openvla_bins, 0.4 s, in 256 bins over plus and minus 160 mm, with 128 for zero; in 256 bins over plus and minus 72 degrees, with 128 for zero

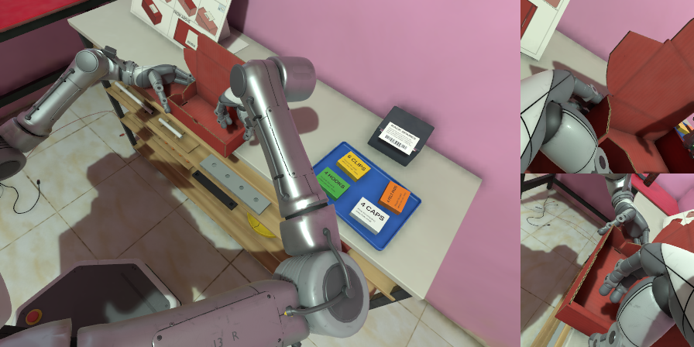R -60 -109 695, -9 53 84, -75 -59 30, 48, tips 13 19 134, 25 83 136, 7 83 135, -11 43 72. L -208 -213 790, 69 72 -6, -65 58 -49, 104, tips 9 12 132, 24 -110 135, 6 -112 135, -11 -114 131. Base. Camera 1372, 9 -53 -84

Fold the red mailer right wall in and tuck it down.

119 109 129 135 130 125 119 128 128 128 128 128 128 128 128 128 128 128 128 128 128 128 128 128 128 225 128 126 128 129 128 128 128 128 128 128 128 128 128 128 128
